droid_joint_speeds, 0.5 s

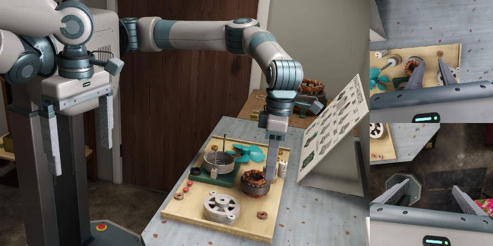R joints -24 123 31 122 -63 77 -135, 457 -376 263, 0 0 -100, 0 -100 0, 128. L joints 97 8 -100 64 -80 85 -109, 722 16 131, -1 1 -100, 29 -96 -1, 41. Torso joints 646. Base. Camera 994 -867 635, -48 79 -39, 84 53 4

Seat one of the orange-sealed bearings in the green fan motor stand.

[0.00, 0.00, 0.00, 0.00, 0.00, 0.00, 0.00, 0.00, -0.18, -0.15, -0.05, -0.21, -0.08, -0.13, 0.18, 0.68, 0.000, 0.000, 0.000, 0.000]
